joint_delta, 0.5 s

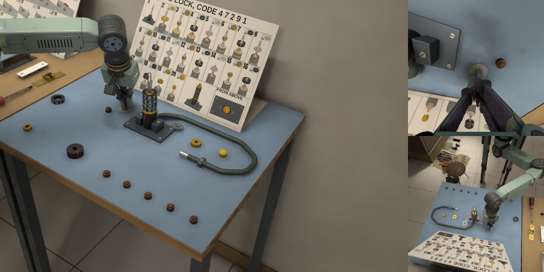R joints -46 106 89 92 90 82 115, 836 12 22, 29 9 -95, -30 95 -1, 0. Torso joints 578. Base. Camera 80 -643 679, 70 37 -61, 52 -85 8

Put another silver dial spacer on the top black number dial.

R453524482651487514353501 B500500500
